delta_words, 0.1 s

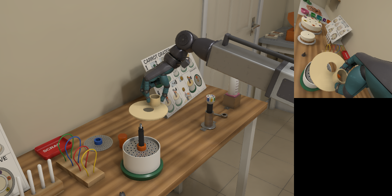R 19 504 1032, -2 100 -7, -100 -2 -2, 32, tips 15 22 122, 24 70 123, 7 69 122, -8 28 64, -17 31 56. Base. Camera 1635, -1 44 90, 100 2 0

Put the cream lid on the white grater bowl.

R left 27 down 3 near 14 tipnear 1 ccw 17 tipright 1 close 15t502516496i498490498m500495499r500500500l501500501 B500500500
